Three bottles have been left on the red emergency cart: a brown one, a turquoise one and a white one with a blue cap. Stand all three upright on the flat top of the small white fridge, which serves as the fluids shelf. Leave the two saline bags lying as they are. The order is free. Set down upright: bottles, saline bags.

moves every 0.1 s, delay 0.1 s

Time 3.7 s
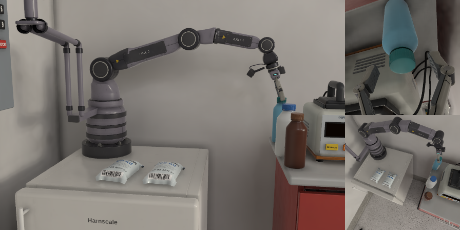C510 R602543583532595494518500598066

R500501500500500500460
R500500500500500500460
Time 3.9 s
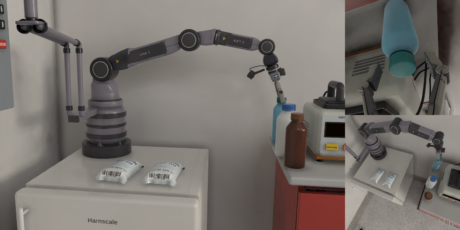C510 R602543583532595494518500598052

R500500500500500500460
R500500500500500500461
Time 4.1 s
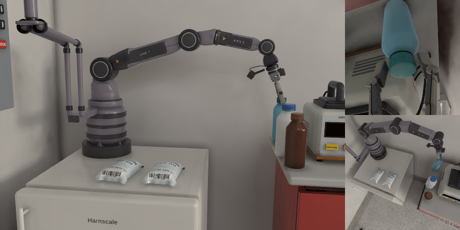C510 R602543583532595494518500598034

hold
hold
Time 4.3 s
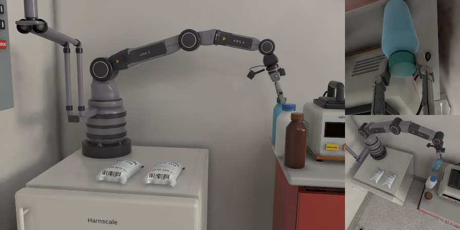C510 R602543583532595494518500598033

R500488500
R497477501
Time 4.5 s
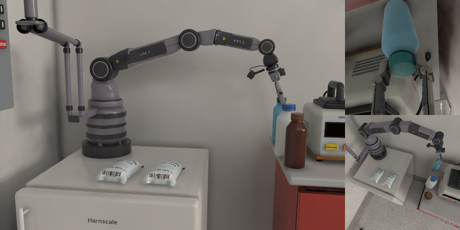C510 R602543583532595494518500598033

R488475504
R476482508500499500500
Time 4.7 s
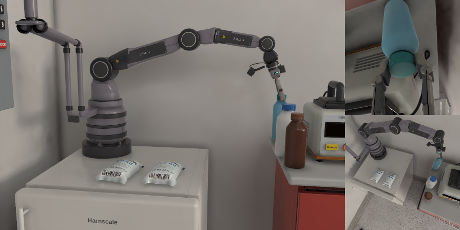C510 R601538583532595494518500598032

R468488511
R460496515500498500500
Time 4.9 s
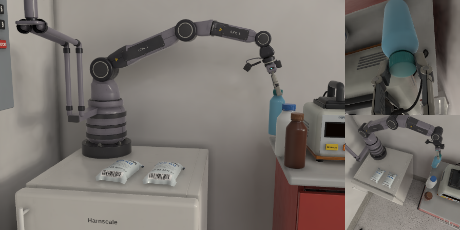C510 R595535585532595494517500598032

R452503517
R448507518500498501500
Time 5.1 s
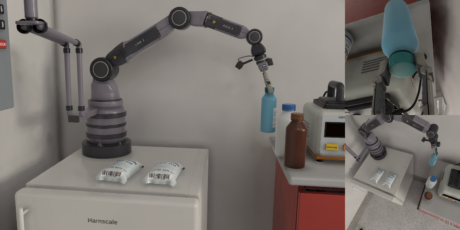C510 R586535589533594495516500599032

R446507519500498501500
R446507519500497501500
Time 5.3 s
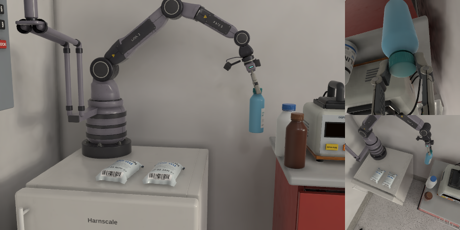C510 R575536593533594495515500599032

R447507518
R447508519500497501500
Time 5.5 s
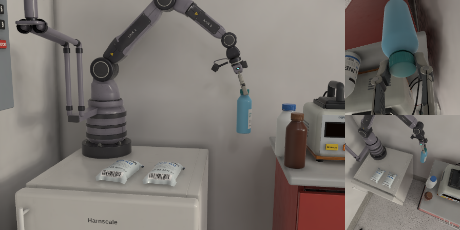C510 R564538597533594495513500599032

R447507519500497501500
R447507518500497501500
